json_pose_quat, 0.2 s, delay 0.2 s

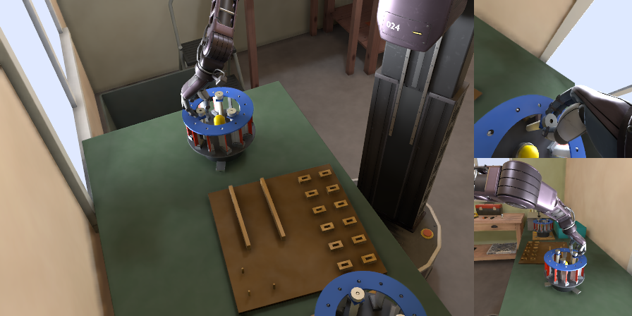R 487 -391 1032, -8 10 -99, 70 -71 -13, 18, tips 10 22 104, 20 52 105, 5 53 105, -9 36 47, -18 35 42. Base. Camera 1107 347 1853, -48 -48 -73, -63 77 -9
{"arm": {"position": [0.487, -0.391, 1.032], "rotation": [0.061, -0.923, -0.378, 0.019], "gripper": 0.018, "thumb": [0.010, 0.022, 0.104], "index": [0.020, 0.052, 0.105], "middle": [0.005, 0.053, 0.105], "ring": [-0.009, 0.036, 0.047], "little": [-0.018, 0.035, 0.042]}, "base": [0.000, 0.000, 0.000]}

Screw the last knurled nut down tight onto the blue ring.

{"arm": {"position": [0.485, -0.390, 1.031], "rotation": [0.071, -0.993, 0.089, -0.006], "gripper": 0.003, "thumb": [0.015, 0.036, 0.100], "index": [0.018, 0.045, 0.103], "middle": [0.005, 0.048, 0.103]}}
